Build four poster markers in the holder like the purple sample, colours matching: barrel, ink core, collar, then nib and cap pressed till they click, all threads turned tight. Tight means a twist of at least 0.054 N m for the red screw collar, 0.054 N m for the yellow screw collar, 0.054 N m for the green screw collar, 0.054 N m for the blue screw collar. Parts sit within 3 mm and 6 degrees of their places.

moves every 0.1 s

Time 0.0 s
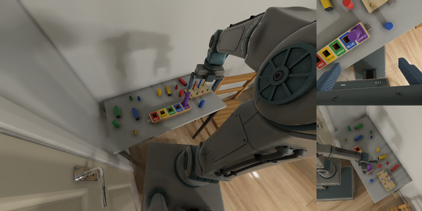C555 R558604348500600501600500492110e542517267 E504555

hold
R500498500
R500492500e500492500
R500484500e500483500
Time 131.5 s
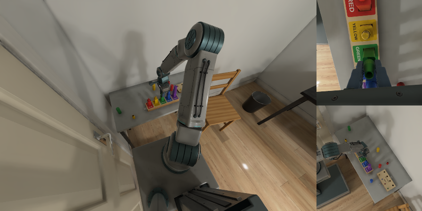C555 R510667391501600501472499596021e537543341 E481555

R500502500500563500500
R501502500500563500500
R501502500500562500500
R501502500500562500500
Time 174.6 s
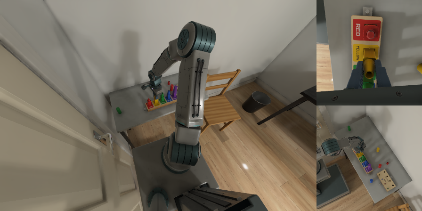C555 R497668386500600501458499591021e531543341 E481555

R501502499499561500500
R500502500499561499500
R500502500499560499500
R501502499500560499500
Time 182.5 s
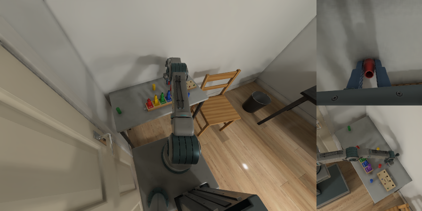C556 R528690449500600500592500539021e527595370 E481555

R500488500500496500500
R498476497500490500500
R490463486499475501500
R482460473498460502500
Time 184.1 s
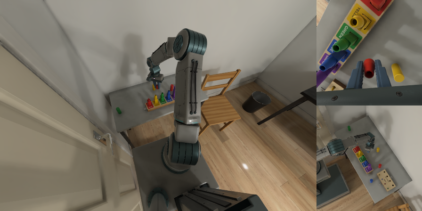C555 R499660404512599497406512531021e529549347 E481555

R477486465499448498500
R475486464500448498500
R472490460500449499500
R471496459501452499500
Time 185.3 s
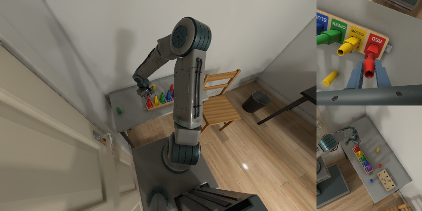C556 R483660380512599512433517428021e526539338 E481555

R501500501
hold
R501500501
hold
hold
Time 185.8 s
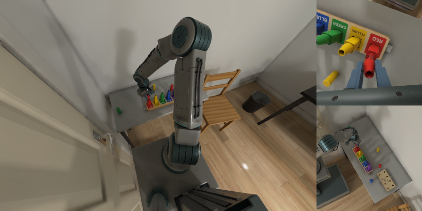C555 R483660380512599512433517428021e526539338 E481555

hold
R500506500501500499500
R500512500
R500514499
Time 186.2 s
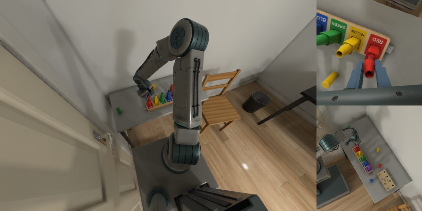C555 R483663380513598513433518428021e525540339 E481555

R500512499
R500509499
R499507500
R500504500
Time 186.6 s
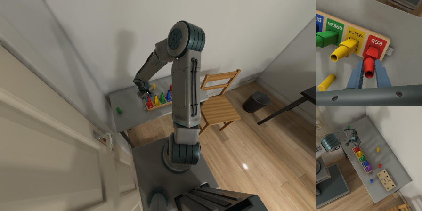C555 R483666380513598513433518428021e523542341 E481555

R502502501
R503501502
R502501502498500502500
R501502501495500505500
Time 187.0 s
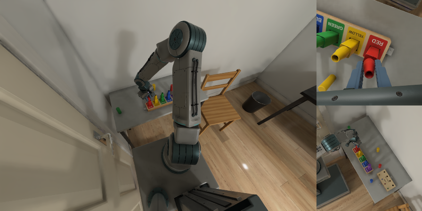C555 R483666380511599512433516427021e524543342 E481555

R500502500493500507500
R499503500492500507500
R499504500493500507500
R499504500495500505500
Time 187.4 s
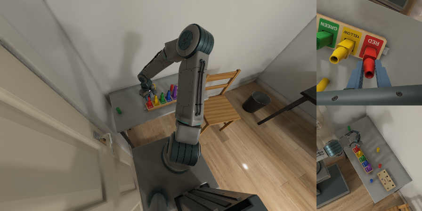C555 R483666380502600502432503427021e532546344 E481555

hold
hold
hold
R501497499
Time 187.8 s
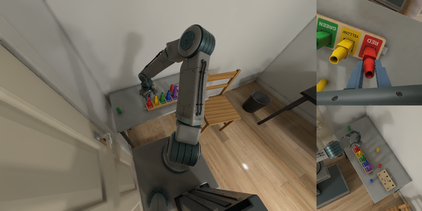C555 R483666380501600501432501426021e534547345 E481555

R501491500501500499500e506497497
R500486500505500496500e500492493
R500486500508500492500e487487489
R499489499509500491500
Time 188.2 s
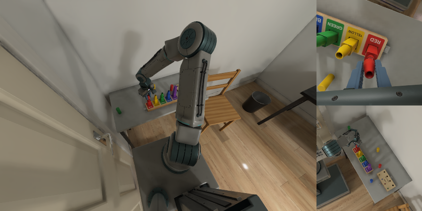C555 R483662380508599509433512427021e533544342 E481555

R499492500507500493500
R500496500504500496500
hold
R500500500
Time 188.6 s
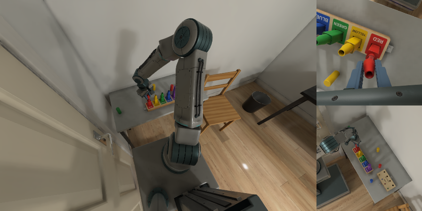C555 R483660380513598513433519428021e528541339 E481555

hold
R500500500
R500505500500500501500
R500511500500500502500
R500513499
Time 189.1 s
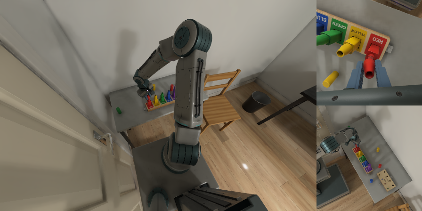C555 R483662380512598513433518428021e528542340 E481555

R500512499
R500509499
R500507500
R501504501
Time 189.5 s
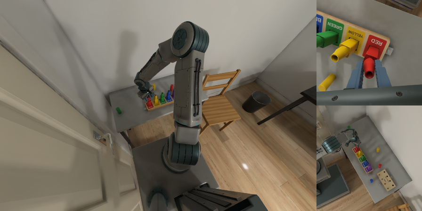C556 R483666380511598513433518428021e527544342 E481555

R501502502
R502500502500500501500
R502500502499500502500
R501501501495500505500
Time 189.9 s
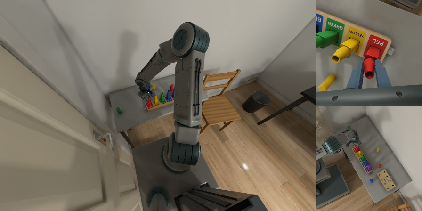C555 R484667380511599513433517428021e528544343 E481555

R499502500493500507500
R499502499492500507500
R499501499493500506500
R500501500495500504500
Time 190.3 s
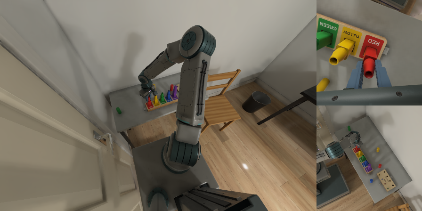C555 R483667380501600503432503427022e536548346 E481555

hold
hold
hold
R500501499500525500500
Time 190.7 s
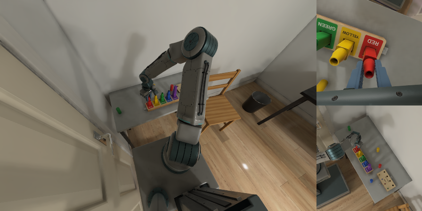C555 R483667380500600501432500427021e538549346 E481555

R500501499499549500500
R500501499499561500500
R500501500499562500500
R500501500499562500500
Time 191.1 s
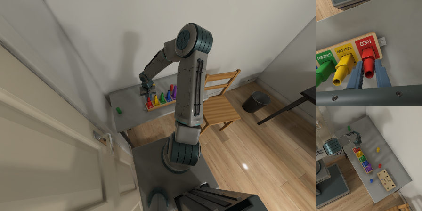C555 R483667380500600501400500495021e529544343 E481555

R500501500499562500500
R500501500500562500500
R500501500500563500500
R500501500500563500500
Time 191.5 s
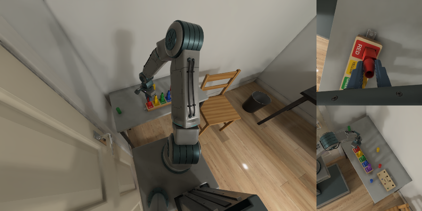C555 R483667380500600501434499575021e520541339 E481555

R500501500499562501500
R500501500500562501500
R500501500500562500500
R500501500499562500500
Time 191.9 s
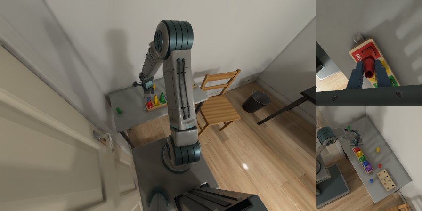C555 R483667380499600501517499599021e511539336 E481555

R500501500499562500500
R500501500500562500500
R500501500500562500500
R500501500500562500500
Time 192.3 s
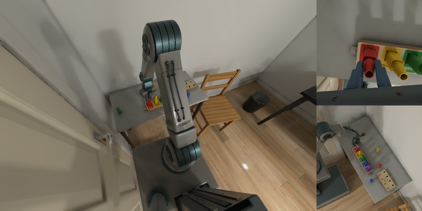C555 R483667380499600501581500558021e503538332 E481555

R501501501500562500500
R501501501500562500500
R501501500500562500500
R501501500500562500500
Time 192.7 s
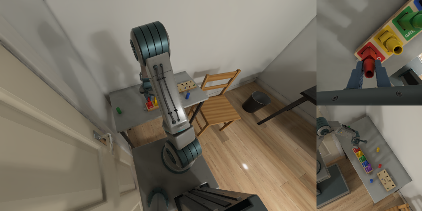C555 R483667380499600501593501463021e494539329 E481555

R501501500500562500500
R501501500500562500500
R501500500500562500500
R501500500500562499500
